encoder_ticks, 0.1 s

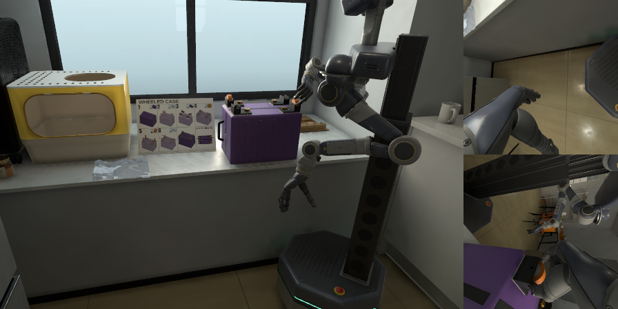R joints 82 58 -69 117 117 -92 -111, 339 -172 984, 49 48 -72, -69 72 1, 27, tips 15 17 125, 15 74 126, 6 45 62, -10 43 56, -22 42 51. L joints -13 -57 17 129 0 -63 -1, 127 305 703, -44 26 -86, -90 -4 44, 96, tips 15 12 123, 21 -106 124, 4 -106 125, -13 -107 122, -28 -104 102. Torso joints 529. Base. Camera -150 1357 1392, 44 -80 -41, -87 -50 3
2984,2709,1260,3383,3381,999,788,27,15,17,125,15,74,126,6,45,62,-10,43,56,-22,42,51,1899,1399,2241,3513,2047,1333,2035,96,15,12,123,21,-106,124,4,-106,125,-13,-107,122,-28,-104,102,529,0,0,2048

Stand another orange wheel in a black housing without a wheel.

2987,2704,1256,3384,3376,999,785,13,16,36,121,17,56,122,6,44,63,-10,43,56,-21,42,51,1899,1399,2241,3513,2047,1333,2035,96,15,12,123,21,-106,124,4,-106,125,-13,-107,122,-28,-104,102,529,0,0,2048
